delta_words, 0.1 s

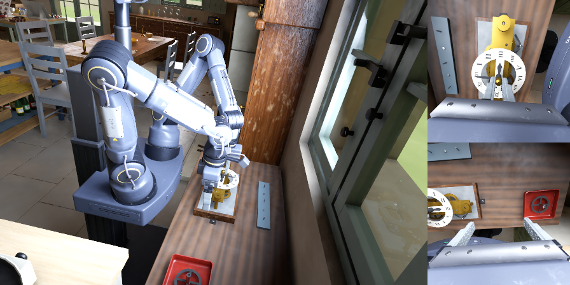R 51 551 633, 0 100 0, -15 0 -99, 110. L 111 617 856, 0 100 0, -98 0 18, 14. Base. Camera 750, 6 50 87, 99 -12 0

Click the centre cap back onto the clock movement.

R right 0 L down 7 tipaway 0 close 14 B500500500
